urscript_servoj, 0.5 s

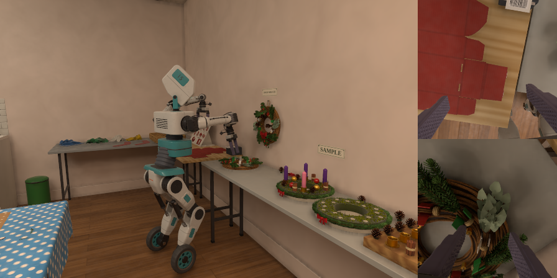R joints 96 19 -107 76 -94 83 129, 567 -151 89, 14 -21 -97, 94 33 6, 71. L joints 118 36 -95 84 -68 103 -130, 484 194 316, 0 0 -100, 0 -100 0, 128. Torso joints 294. Base. Camera -1055 -1729 535, 63 76 -14, 77 -64 -2
servoj([1.6769, 0.3376, -1.8659, 1.3333, -1.6473, 1.4453, 2.2499]) # right
rq_move(114) # right
servoj([2.0539, 0.6226, -1.6566, 1.4736, -1.1949, 1.8025, -2.2629]) # left
rq_move(0) # left
set_torso([0.294])
set_base([0.000, 0.000, 0.0000])

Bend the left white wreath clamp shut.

servoj([1.6650, 0.3984, -1.9857, 1.4911, -1.8837, 1.3834, 2.4535]) # right
rq_move(255) # right
servoj([2.0544, 0.6235, -1.6564, 1.4754, -1.1948, 1.8023, -2.2618]) # left
set_base([0.000, 0.000, 0.0003])
